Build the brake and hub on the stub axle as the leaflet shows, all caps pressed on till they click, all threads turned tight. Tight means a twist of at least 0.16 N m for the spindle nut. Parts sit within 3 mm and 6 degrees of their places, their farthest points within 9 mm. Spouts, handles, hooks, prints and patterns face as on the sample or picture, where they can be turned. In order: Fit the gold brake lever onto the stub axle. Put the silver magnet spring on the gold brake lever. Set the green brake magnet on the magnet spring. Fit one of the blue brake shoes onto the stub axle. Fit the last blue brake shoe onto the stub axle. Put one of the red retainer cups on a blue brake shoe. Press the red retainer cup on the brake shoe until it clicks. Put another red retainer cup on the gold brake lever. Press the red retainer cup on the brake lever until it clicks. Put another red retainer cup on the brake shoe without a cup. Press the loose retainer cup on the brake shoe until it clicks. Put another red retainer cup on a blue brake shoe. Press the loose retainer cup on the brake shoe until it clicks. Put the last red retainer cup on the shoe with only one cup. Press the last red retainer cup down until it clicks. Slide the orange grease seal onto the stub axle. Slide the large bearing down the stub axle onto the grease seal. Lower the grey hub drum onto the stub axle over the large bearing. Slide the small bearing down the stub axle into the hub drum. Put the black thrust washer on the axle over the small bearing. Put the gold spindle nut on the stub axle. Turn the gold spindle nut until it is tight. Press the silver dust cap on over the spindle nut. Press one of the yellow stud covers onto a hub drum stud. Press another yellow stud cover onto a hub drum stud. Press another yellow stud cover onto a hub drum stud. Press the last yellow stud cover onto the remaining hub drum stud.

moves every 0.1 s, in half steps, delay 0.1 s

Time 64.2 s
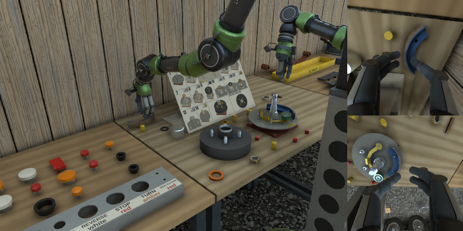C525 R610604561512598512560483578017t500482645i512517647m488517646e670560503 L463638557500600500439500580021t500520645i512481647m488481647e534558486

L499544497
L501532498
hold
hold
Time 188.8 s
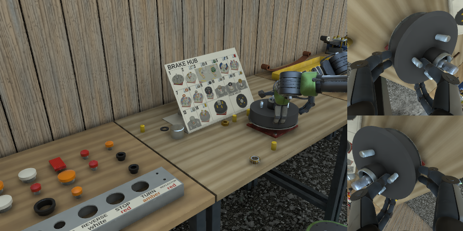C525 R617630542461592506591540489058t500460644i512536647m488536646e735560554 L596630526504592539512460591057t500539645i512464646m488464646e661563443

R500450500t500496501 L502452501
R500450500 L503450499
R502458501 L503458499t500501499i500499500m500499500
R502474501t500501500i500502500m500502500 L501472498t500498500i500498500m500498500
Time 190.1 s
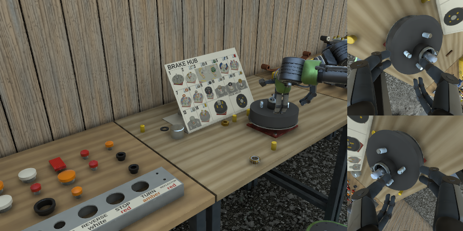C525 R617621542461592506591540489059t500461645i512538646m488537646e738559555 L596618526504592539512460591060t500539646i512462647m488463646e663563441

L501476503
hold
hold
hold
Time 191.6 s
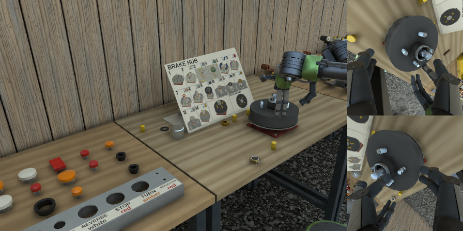C525 R617621542461592506591540489059t500461645i512538646m488537646e738559555 L596615527504592539512460591126t500574646i512426647m488426647e663563441

R501496498 Lt500496500i500504500m500504500
R501484498 L499494497500498500500t500488500i500512500m500512500
R502466501498502499500 L495492492498496499500i500511500m500512500
R507440511495510497500 L486492480495492497500t500489499i500510499m500511499
R514420527490522494500 L477498465490488496500t500489500i500510500m500511500
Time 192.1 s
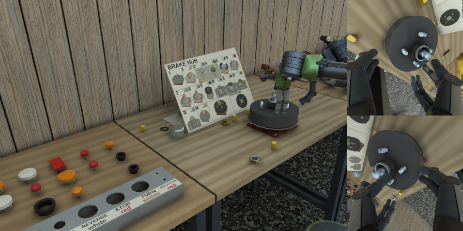C525 R617618542461592506591540488059t500461645i512538646m488537646e738559555 L595615526504592539511461591108t500563646i512438647m488438647e664563441

R526426556482546484500 L468506450487482494500t500489500i500511500m500512500
R539446582474568477500 L461516438484478495500t500488500i500512500m500512500
R548480602469584469500 L456524431483476494500t500489498i500511499m500512497
R552510610471594468500 L452530428480474495500t500489493i500511494m500512491
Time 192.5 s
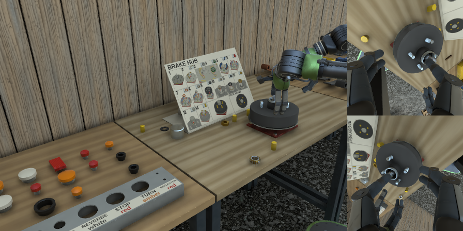C525 R621608551470595505588530463059t500461645i512538646m488537646e739559550 L590616518503594533501466594080t500549646i512451647m488453646e665563444

R553536612475598468500 L452534428480474495500t500488487i500512488m500513485
R552552610480596467500 L452536428480474495500t500488486i500512485m500510487
R545562598486586470500 L454540430479474496500t500491498i500506499m500504500
R540564583491572473500 L454540430480474497500t500499497i500501497m500501498
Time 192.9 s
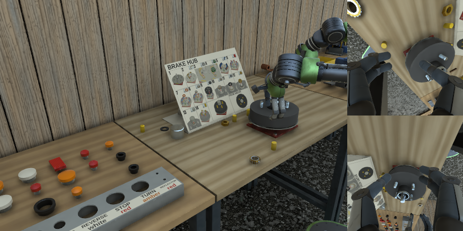C525 R628612566486599502566510425059t500461645i512538646m488537646e733561545 L584620508503597525489475596051t500535634i512466635m488468633e664563446

R529558560495552481500 L454542430480474497500t500495497i500504498m500504497
R521548539498534487500 L454542430482474498500t500483491i500514493m500513493
R511532521500520493500 L456544431481474500500t500501500i500499500m500499500
L458546432481474500500t500506500i500497499m500496501
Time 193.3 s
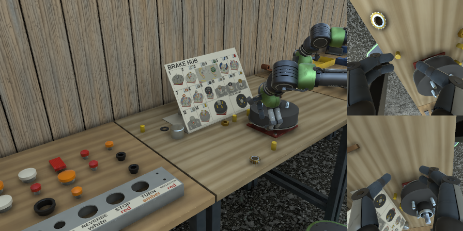C525 R634622578499600499537500407059t500461645i512538646m488537646e725563542 L576628496502599515473486595031t500523628i512475631m488476629e662564450

L458548434481474500500t500509501i500494499
L459550437483476501500
L465550443486478501500
L472546454487482502500
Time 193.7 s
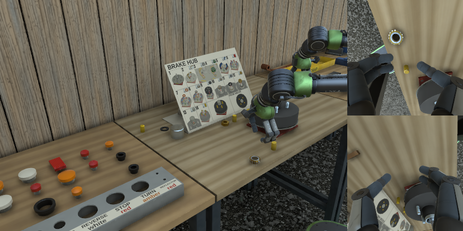C525 R634623578500600499535500406059t500461645i512538646m488537646e724563542 L570635487501600507462494592045t500532630i512470631m488470631e660564451

L480538467490488501500
R501498498 L489528479494492501500
L495518490
L499508494
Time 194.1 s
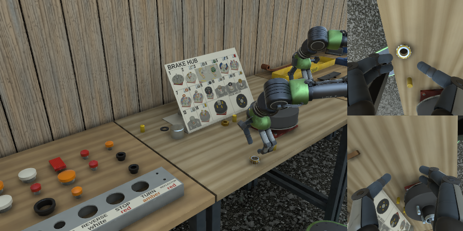C525 R634623578500600500535500406059t500461645i512538646m488537646e724563542 L566641481500600501454499589045t500532630i512469631m488470631e657565452

hold
hold
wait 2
L501516498
L501532498
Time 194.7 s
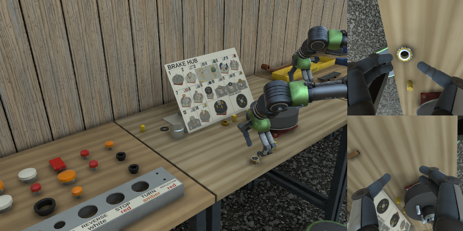C525 R634623578500600500535500406059t500461645i512538646m488537646e724563542 L565642480500600501454499589045t500532630i512469631m488470631e656565452

L501546498
L500546500
L500534500
hold
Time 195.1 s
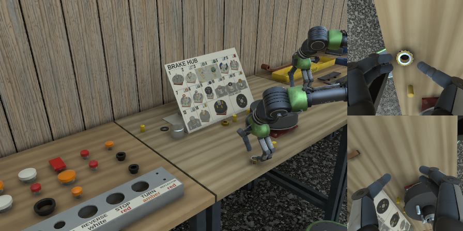C525 R634623578500600500535500406059t500461645i512538646m488537646e724563542 L565649480500600501454499589045t500532630i512469631m488470631e654565453

hold
Lt500496500i500504500m500505500
Lt500495500i500505500
Lt500495500i500505500m500506500
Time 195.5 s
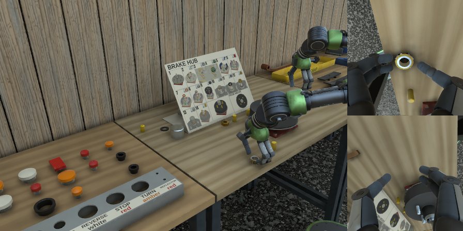C525 R634623578500600500535500406059t500461645i512538646m488537646e724563542 L565651480500600501454499589044t500531630i512470631m488470631e654565453

Lt500495500i500505500m500506500
Lt500495500i500505500m500506500
Lt500495500i500505500m500506500
Lt500495500i500505500m500499499
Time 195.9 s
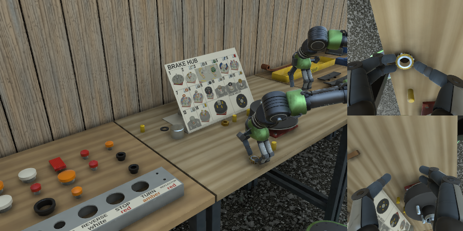C525 R634623578500600500535500406059t500461645i512538646m488537646e724563542 L565651480500600501454499589029t500524630i512477631m488478631e654565453

Lt500501500i500502500
Lt500497498i500503499m500504498
Lt500493496i500506497m500508498
hold
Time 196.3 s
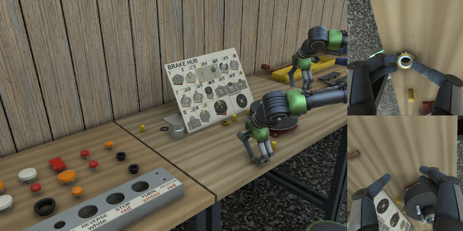C525 R634623578500600500535500406059t500461645i512538646m488537646e724563542 L565650480500600501454499589027t500522629i512478631m488478630e654565453

hold
L502484501
L504466505500502500500
L515442526500508500500m500507497
L528426550499516502500
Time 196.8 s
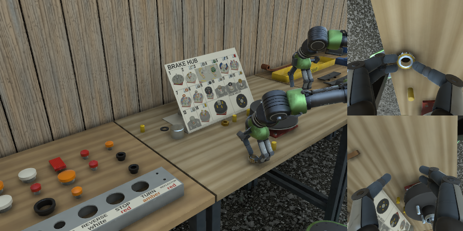C525 R634623578500600500535500406059t500461645i512538646m488537646e724563542 L565648480500600501454499589026t500522629i512478631m488479631e655565452

L543416576500524500500
L553412594500530500500t500491496i500507497m500508496
L560412605500532500500m500509496
L561414610500534500500t500490495
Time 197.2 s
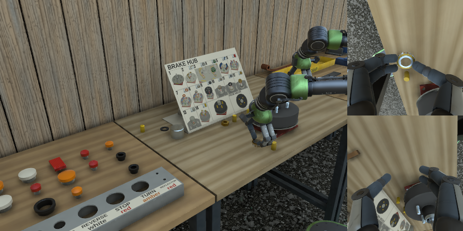C525 R634623578500600500535500406059t500461645i512538646m488537646e724563542 L571636492500600500465500594026t500522629i512478631m488479631e659564449

L562418613500536500500
L563420616501536498500i500508497
L564424617501538498500
L565428620501538498500
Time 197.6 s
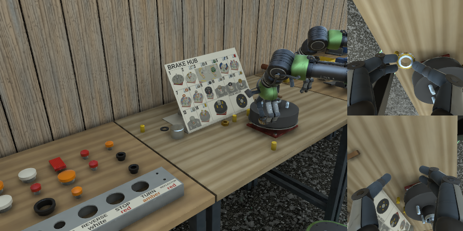C525 R634623578500600500535500406059t500461645i512538646m488537646e724563542 L580623509499600499484500599026t500522629i512478631m488479631e656565446

L566432622501538498500
L567438624501538498500
L568448626503540499500
L565462620503538499500
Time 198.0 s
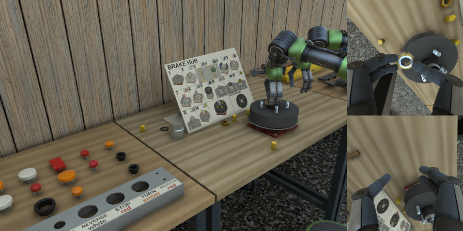C525 R634623578500600500535500406059t500461645i512538646m488537646e724563542 L590613528499600499504501600026t500522629i512478631m488479631e648565450

L554486596501530498500
L536508567501522498500
L522516537
hold
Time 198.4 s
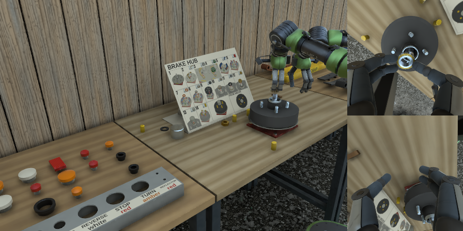C525 R634623579500600500535500406059t500461645i512538646m488537646e724563542 L597610542500600500519501598026t500522629i512478631m488479631e643566455

Li500507497m500509495
hold
hold
hold
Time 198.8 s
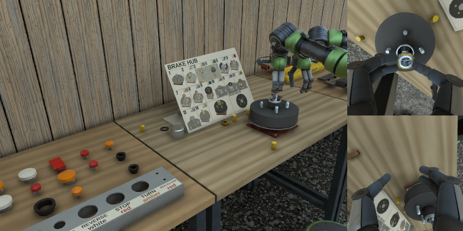C525 R634623578500600500535500406059t500461645i512538646m488537646e724563542 L598612545500600500522500598026t500522629i512478631m488479631e643566456

L500500496503500502500
L501502494507500504500
L501510494
L503520495
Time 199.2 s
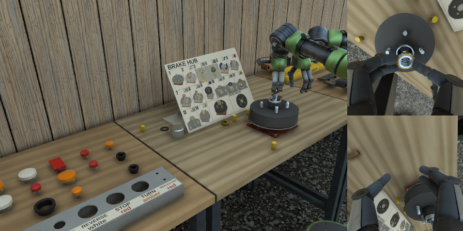C525 R634623579500600500535500406059t500461645i512538646m488537646e724563542 L598612544499600502522498598026t500522629i512478631m488479631e643566455

L502528497
L501532498
L501532498
L501532498
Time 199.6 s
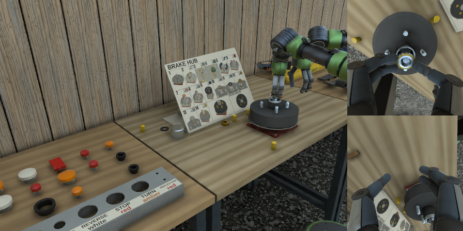C525 R634623578500600500535500406059t500461645i512538646m488537646e724563542 L598616544498600503522497598026t500522629i512478631m488479631e644566454

L503532499
L503530499
hold
L501512498
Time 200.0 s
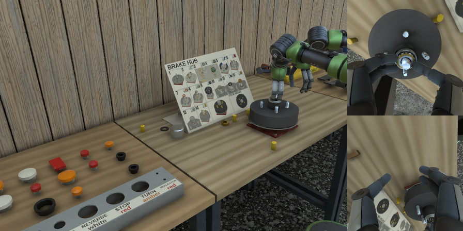C525 R634623578500600500535500406059t500461645i512538646m488537646e724563542 L598622544498600503522498598026t500522629i512478631m488479631e644566454

L501504498
L501500498
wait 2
Lt500495498i500504499m500505498
Lt500500499i500501500m500501500
Lt500502500i500498500m500498500
Lt500503500i500497500m500497500
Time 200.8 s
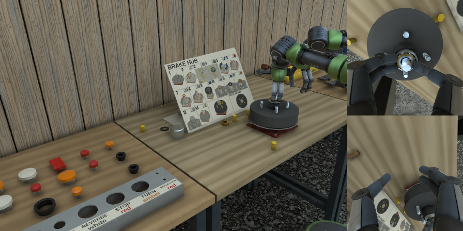C525 R634623578500600500535500406059t500461645i512538646m488537646e724563542 L598623544498600503522497598028t500523629i512478631m488479631e644566454

Lt500504500i500495500m500495500
Lt500507501i500494500m500493500
Lt500505501
Lm500496500
hold
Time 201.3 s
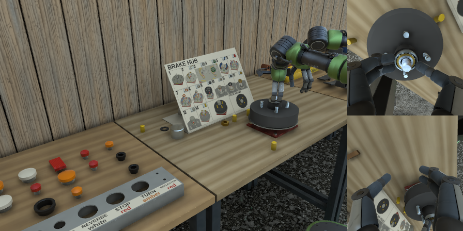C525 R634623578500600500535500406059t500461645i512538646m488537646e724563542 L598623544498600503522497598041t500530630i512472631m488472631e644566454

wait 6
L502500497
hold
hold
L501486498
L503468499
L503440499
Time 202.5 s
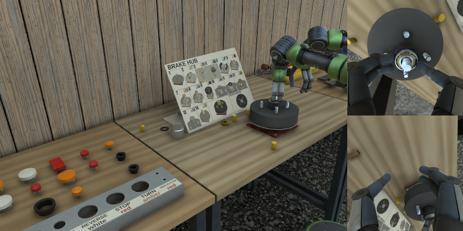C525 R634623578500600500535500406059t500461645i512538646m488537646e724563542 L598621544498600503521497598041t500530630i512471631m488471631e644566453

L502422501
L500422500
L500436500
L501460498
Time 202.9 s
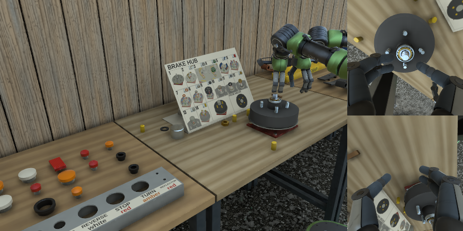C525 R634623578500600500535500406059t500461645i512538646m488537646e724563542 L598610544498600503522497598041t500530630i512471631m488471631e644566454

L501478498
hold
hold
hold
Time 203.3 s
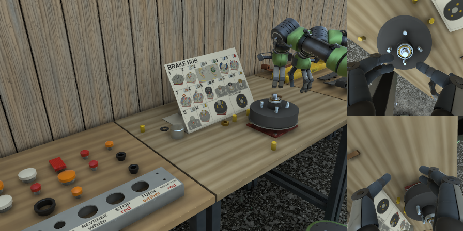C525 R634623578500600500535500406059t500461645i512538646m488537646e724563542 L598607544498600503522497598041t500530630i512471631m488471631e643566455

hold
B502502497
B508510488
B516521476
L495502497501500498500 B525532463
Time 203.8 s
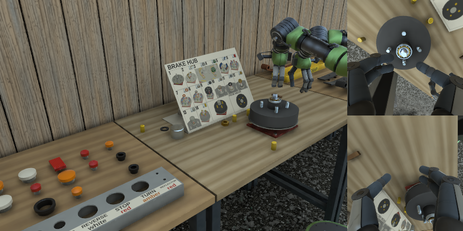C525 R634623579499600499532500405059t500461645i512538646m488537646e721563540 L597607546498600503525498597041t500530630i512471631m488471631e638566455

B532541453
B538547446
L493502500 B541550442
B542550441
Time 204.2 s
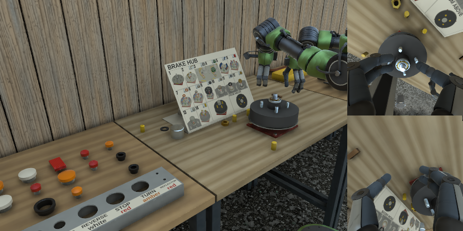C525 R623623579500600500517500402059t500461645i512538646m488537646e705563528 L582608551499600504539497592041t500530630i512471631m488471631e611566456

B540548443
B535543449
B529536457
B521527468
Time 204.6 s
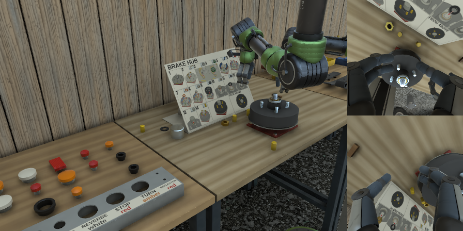C525 R614623582500600500502500400059t500461645i512538646m488537646e689563518 L569608561500600504552497585041t500530630i512471631m488471631e584566461

B512516481
hold
hold
hold
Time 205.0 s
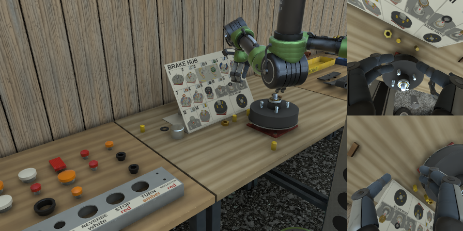C525 R613623582500600500499500400059t500461645i512538646m488537646e685563516 L568608563500600504555497584041t500530630i512471631m488471631e578566463

hold
hold
hold
hold
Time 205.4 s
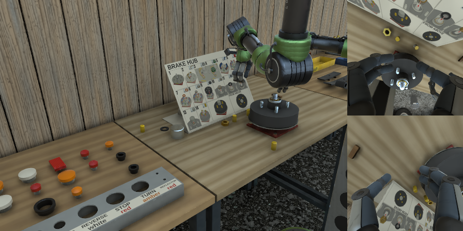C525 R614623582500600500499500400059t500461645i512538646m488537646e685563516 L569607563500600504555497584041t500530630i512471631m488471631e578566463

hold
hold
hold
hold
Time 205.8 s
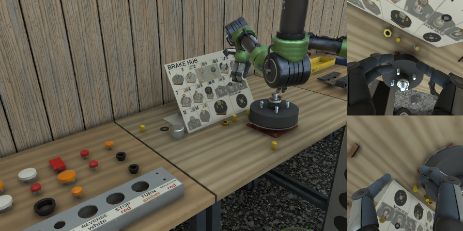C525 R613623582500600500499500400059t500461645i512538646m488537646e685563516 L568607563500600504555497584041t500530630i512471631m488471631e578566463

hold
hold
R499482497 L484502492501498494500
R501460498 L467506482501494487500t500503500i500497500m500498500
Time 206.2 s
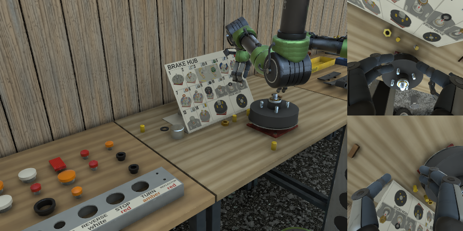C525 R613623582500600500499500400059t500461645i512538646m488537646e685563516 L568608563500600504555497584041t500530630i512471631m488471631e578566463

R504424498 L434512466505490477500
R507398497 L404516450509484470500m500498500
R507396497 L381516434514478469500
R505414496 L371516423520474472500
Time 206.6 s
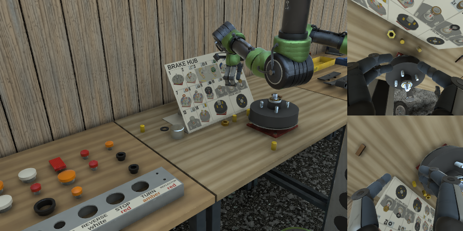C525 R614612582500600500499500400059t500461645i512538646m488537646e685563516 L558609558512599507549488586046t500532630i512469631m488469631e579566461

R502446497 L369512415523470479500
R502472497 L372510410524468487500
L373508408521466492500
L373508408515464498500
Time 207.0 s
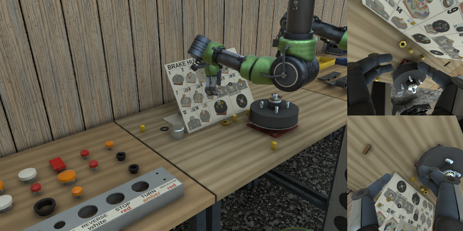C525 R614603582500600500499500400059t500461645i512538646m488537646e684563517 L535612544522595523530471591047t500533630i512468631m488469631e583565458

L368510417506464499500
L364514428496464500500
L358522453485468498500
L357534478479474496500
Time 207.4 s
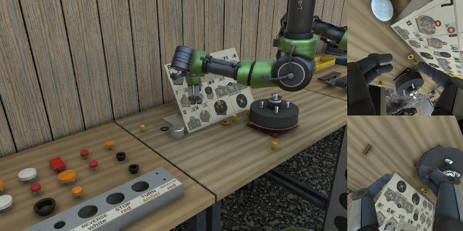C525 R614603582500600500499500400059t500461645i512538646m488537646e684563517 L515614532518594528512469594047t500533630i512468631m488469631e580566462

L363550510475482499500
L373564535473490502500
L393580556473500509500
L411592568473508517500
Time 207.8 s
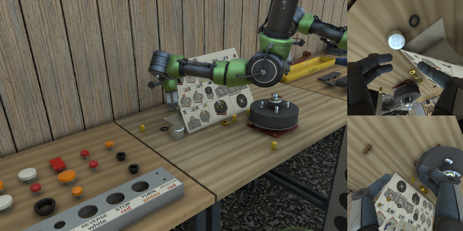C525 R614603582500600500499500400059t500461645i512538646m488537646e684563517 L496622534518597519505480598047t500533630i512468631m488469631e566565468

L437606572476516523500
L458610568479522527500
L479596553483524527500
L491572537488522523500
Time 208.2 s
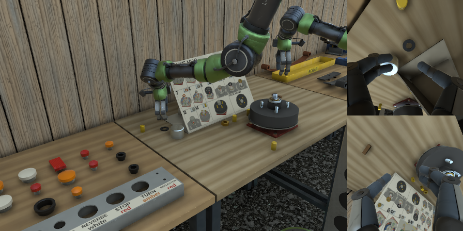C525 R614603582500600500499500400059t500461645i512538646m488537646e684563517 L485638544509600505514494599047t500533630i512468631m488469631e550560479

L500544519
hold
hold
hold
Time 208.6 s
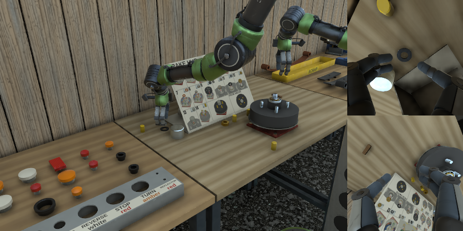C525 R614603582500600500499500400059t500461645i512538646m488537646e684563517 L484645547501600500522500598047t500533630i512468631m488469631e546557484

hold
hold
L501506498
L501516498
L501530498
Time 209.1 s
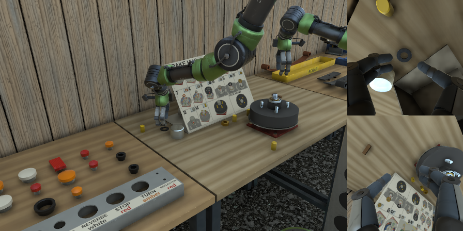C525 R614603582500600500499500400059t500461645i512538646m488537646e684563517 L484646547501600500522500598047t500533630i512468631m488469631e546557485

L501538498
L504540498499500502500
L504534498
hold
